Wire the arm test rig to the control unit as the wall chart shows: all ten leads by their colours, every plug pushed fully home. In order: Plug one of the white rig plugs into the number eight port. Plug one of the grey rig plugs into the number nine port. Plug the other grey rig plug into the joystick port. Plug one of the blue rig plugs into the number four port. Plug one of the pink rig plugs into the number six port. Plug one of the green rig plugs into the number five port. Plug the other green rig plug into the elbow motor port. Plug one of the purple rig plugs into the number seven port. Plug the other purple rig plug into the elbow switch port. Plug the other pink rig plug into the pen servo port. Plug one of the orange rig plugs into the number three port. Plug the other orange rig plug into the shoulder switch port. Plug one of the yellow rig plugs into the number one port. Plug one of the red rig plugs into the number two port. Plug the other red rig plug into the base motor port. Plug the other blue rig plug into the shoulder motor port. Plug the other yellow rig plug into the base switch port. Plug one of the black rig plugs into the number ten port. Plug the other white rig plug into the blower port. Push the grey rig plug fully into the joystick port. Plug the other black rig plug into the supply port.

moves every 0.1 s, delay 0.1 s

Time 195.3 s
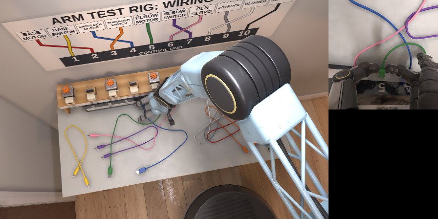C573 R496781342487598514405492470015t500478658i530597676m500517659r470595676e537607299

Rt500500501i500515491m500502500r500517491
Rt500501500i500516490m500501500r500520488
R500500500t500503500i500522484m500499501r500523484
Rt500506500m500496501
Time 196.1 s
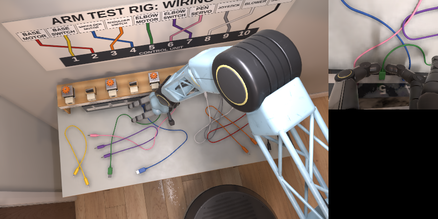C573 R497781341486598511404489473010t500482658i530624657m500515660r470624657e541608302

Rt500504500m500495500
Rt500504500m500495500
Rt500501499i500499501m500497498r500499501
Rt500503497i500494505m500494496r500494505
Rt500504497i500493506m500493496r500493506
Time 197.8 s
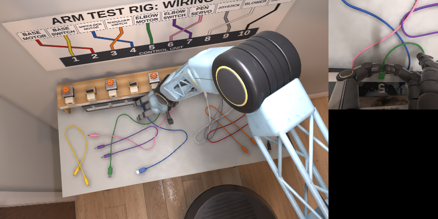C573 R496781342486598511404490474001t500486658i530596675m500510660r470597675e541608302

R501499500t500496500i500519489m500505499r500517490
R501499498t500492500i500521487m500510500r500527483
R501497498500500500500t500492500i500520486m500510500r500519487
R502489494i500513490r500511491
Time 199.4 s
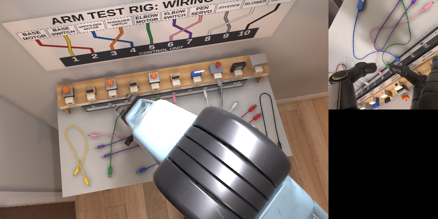C573 R485745314503598518426490566030t500472658i530625657m500526660r470618663e516577256

R474504479500537498500
R475505479500537498500
R475504479500537498500
R475504479500537499500r500503497
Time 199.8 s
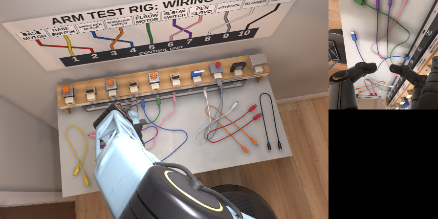C573 R474747304515598512473492596030t500472658i530625657m500526660r470619662e503585240

R475505480500536499500
R477505480500536499500r500503497
R477504480499537500500r500503497
R476504480499537500500
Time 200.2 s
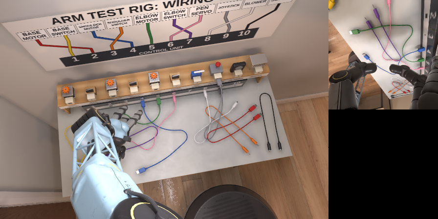C573 R463749295520598501529493595030t500472658i530625657m500526660r470617664e494594231

R477505481499537500500r500505496
R476505479499537500500r500506495
R477504480499537501500r500506495
R478506481499535501500r500505496
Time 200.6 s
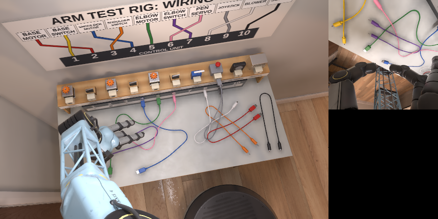C573 R452750286517598489576494565030t500472658i530625657m500526660r470619662e489602227

R482514484499530501500r500505496
R486522487499523501500r500504496e493518498
R492529493499513501500e493522502
R498533498r500503497e494523505
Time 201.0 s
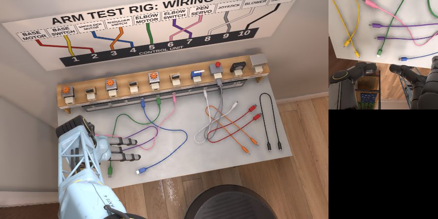C573 R444758279511598482596495529030t500472658i530625657m500526660r470622660e486608225

R501533501r500503497
R501531500500500501500
R500529499
R500524500r500503497
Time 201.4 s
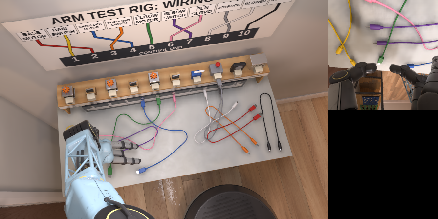C573 R444772279510598481596495527030t500472658i530625657m500526660r470620661e484619228

R501513501
Rr500503497
Rr500503497
Rr500503497
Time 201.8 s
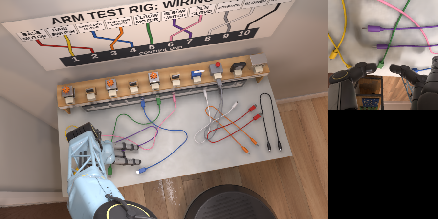C573 R444777279510598482596496527030t500472658i530625657m500526660r470618663e483624229

R500502499r500507494
R501509494500501500500t500502499i500498502m500496499r500506495
R502515491500502500500t500502500i500501500m500498500r500506494
R502516492500502500500t500502499i500500501m500498499
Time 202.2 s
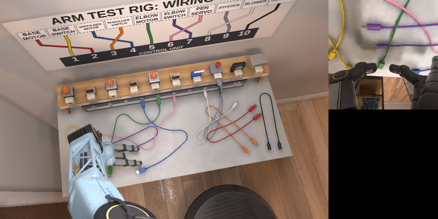C573 R444780277510598481596496526028t500473658i530624657m500524660r470622659e483624229

R502515496500502500500t500506498i500496503m500492497r500499500
R501512498t500501500i500500499m500499500r500504496
R501508499t500501500i500501499m500498500r500505495
R501504500t500499501i500503498m500503502r500507494
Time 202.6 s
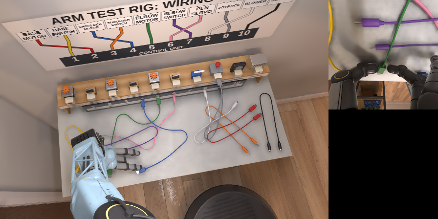C573 R445786275509598481597495524021t500476657i530623658m500520659r470618662e482629229

Rt500500501
R500500500r500505496
Rt500502500m500498500
Rt500505500m500495500r500501499
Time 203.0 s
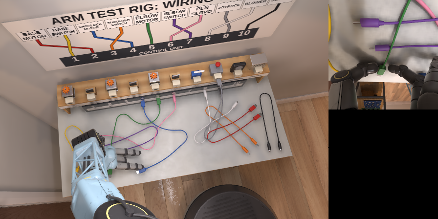C573 R445786275509598481597495524023t500476658i530625657m500522660r470624658e482629229

hold
Rt500504500m500495500
Rt500499500m500499500
Rt500504497i500498502m500491495r500497502
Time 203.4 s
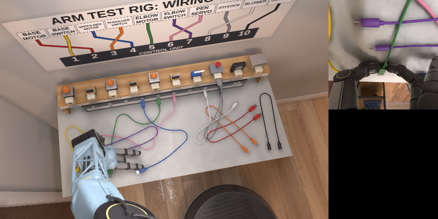C573 R445786275509598481597496524015t500480658i530625657m500518660r470625657e482629229

Rt500509494i500494505m500483490r500494505
Rt500512493i500491508m500480488r500493506
Rt500508496i500492506m500487494r500492506
Rt500505497i500492506m500493497r500492506
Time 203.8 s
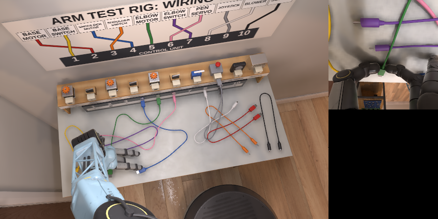C573 R445786275509598481597495524012t500480657i530619662m500515658r470619662e482630229

R500499500t500506497i500492506m500491496r500492506
R500497500t500508496i500492506m500489495r500492505
R500492500t500509495i500492505m500486493r500492505
R500485500t500510494i500492505m500486492r500492505e501489496
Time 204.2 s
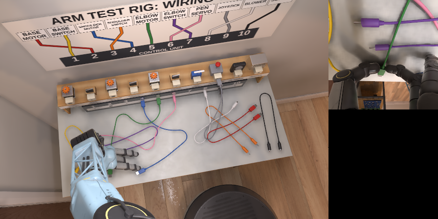C573 R445785275510598481597495524012t500480657i530612667m500515659r470609669e482629229

R500482500t500508496i500492505m500489495r500492505
R500488500t500504497i500492505m500494497r500492505
Rr500493503
Ri500497501r500496502
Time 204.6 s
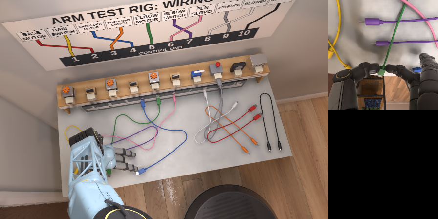C573 R445780275509598481597496524012t500480657i530602674m500515659r470600674e482624227

Rt500507497m500491497r500497501
R501498500i500499500r500497501
R502488500500498500500i500497501
R503475500500494500500
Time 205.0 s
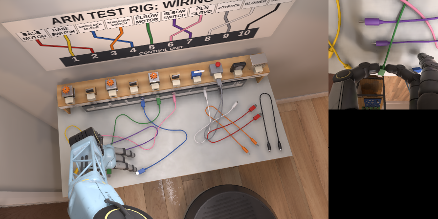C573 R445779275509598481597495524012t500480657i530599674m500515659r470595676e482624227

R509473498500484500500i500496502
R516480497500475500500
R519490497499468500500t500508496m500489495
R522496497499464499500t500509495i500499500m500487493
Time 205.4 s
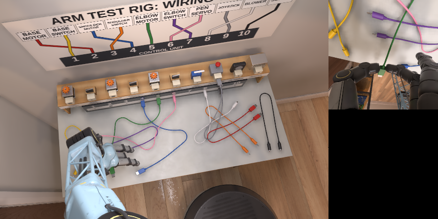C573 R450769275513598485586496551012t500480657i530595676m500516660r470594676e484615225

R524499496500463499500t500511495m500485492e502489491
R523499495500464500500t500512494m500483491
R523499496500464500500t500513493m500481490
R524497500500463499500t500513492m500480489
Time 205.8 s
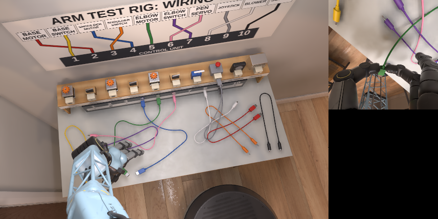C573 R460769273519598494546496589011t500481657i530594676m500515659r470594676e486608223

R525495503500463499500
R525492505500464500500
R527488510500464500500
R527486513500463500500
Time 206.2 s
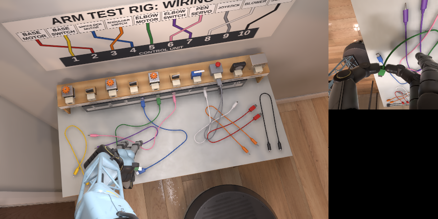C573 R471767275520598506491496600011t500481657i530594676m500515659r470594676e490600224

R527485514500464500500
R528485514500464500500
R528485517500464499500
R527484518500464499500
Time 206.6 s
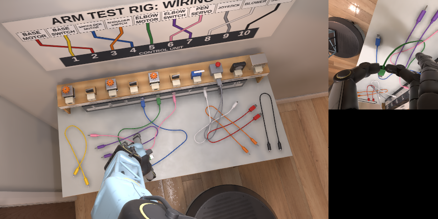C573 R483760282513598516439496579011t500481657i530594676m500515659r470594676e497588231

R522483526500464500500
R516482535501465500500
R509481544501468499500
R504482547501471499500
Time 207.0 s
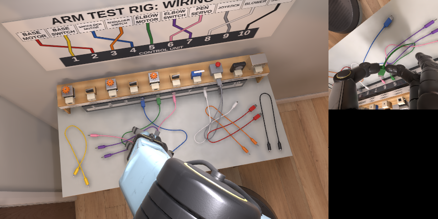C573 R491753295504598522407496536011t500481657i530594676m500515659r470594676e508578242

R502484549501473499500
R503487549501474500500e532494542
R503492547501475501500e532498543
R506501542500478501500e531505544
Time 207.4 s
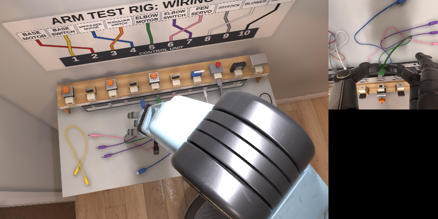C573 R492746316496597523400497494011t500481657i530594676m500515659r470594676e521574259

R507508537500482500500e528511542
R506511533500486500500e524514537
R504511527500490501500e519514530
R501510520e512512521
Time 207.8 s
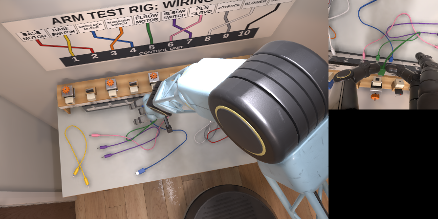C573 R495750332490597521405497469011t500481657i530594676m500515659r470594676e533578277

R499506514500499501500e505509513
R499503506t500511493i500499500m500484492r500499500e502504505
Rt500508495i500497501m500489495r500497501e500501501
Rt500506496i500498501m500492497r500498501
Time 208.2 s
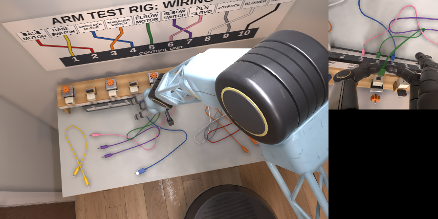C573 R494752337489597521406496466011t500481657i530593676m500515659r470593677e537582284

Ri500500501r500501500
R500500500500499500500i500501500
R500500501
R501499503500500500500
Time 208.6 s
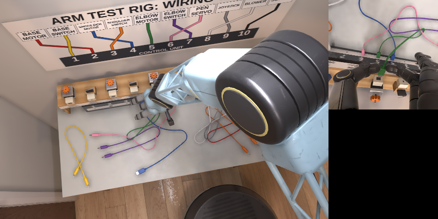C573 R494752337489597521406496466012t500481657i530593677m500516660r470594677e537582284

R501499504500501500500
R500499504
R500499504500501500500
R500499504499501500500
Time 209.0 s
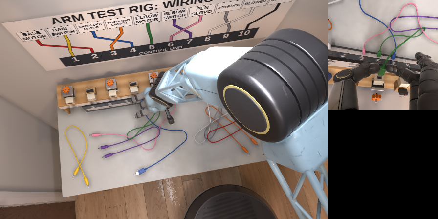C573 R495752338489597521406497467012t500481657i530593677m500516660r470594677e537582284

R499499504i500501499
R499501504
R499502503
R499503503
